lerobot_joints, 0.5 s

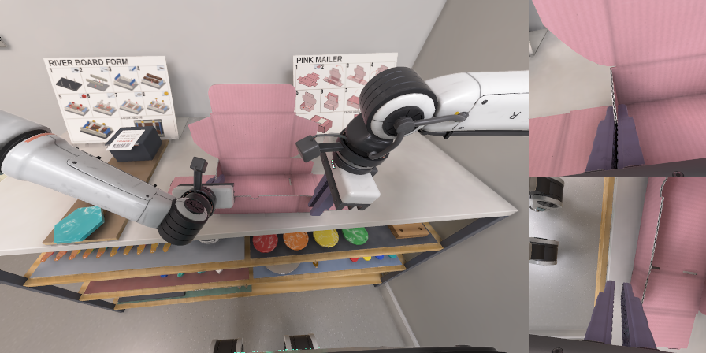R joints 112 45 -101 127 -82 77 -10, 378 -130 80, 14 11 -98, 99 -1 14, 10. L joints 108 24 -135 127 -160 77 128, 530 120 26, 86 -2 -51, -2 -100 0, 2. Torso joints 311. Base. Camera 149 -3 422, 70 -3 -72, -4 -100 0
{"right_j1.pos": 111.6, "right_j2.pos": 45.3, "right_j3.pos": -101.3, "right_j4.pos": 126.5, "right_j5.pos": -82.0, "right_j6.pos": 77.2, "right_j7.pos": -9.7, "right_grip.pos": 8, "left_j1.pos": 108.0, "left_j2.pos": 24.1, "left_j3.pos": -135.0, "left_j4.pos": 127.2, "left_j5.pos": -160.1, "left_j6.pos": 76.8, "left_j7.pos": 128.4, "left_grip.pos": 2, "t1.pos": 311.1, "forward.pos": 0.0, "left.pos": 0.0, "turn_left.pos": 0.0}

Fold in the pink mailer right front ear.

{"right_j1.pos": 104.7, "right_j2.pos": 43.6, "right_j3.pos": -106.6, "right_j4.pos": 116.4, "right_j5.pos": -89.0, "right_j6.pos": 73.2, "right_j7.pos": -17.4, "right_grip.pos": 8, "left_j1.pos": 107.0, "left_j2.pos": 24.0, "left_j3.pos": -135.6, "left_j4.pos": 126.7, "left_j5.pos": -161.3, "left_j6.pos": 76.8, "left_j7.pos": 129.0, "left_grip.pos": 0, "t1.pos": 312.0, "forward.pos": 0.0, "left.pos": 0.0, "turn_left.pos": 0.0}
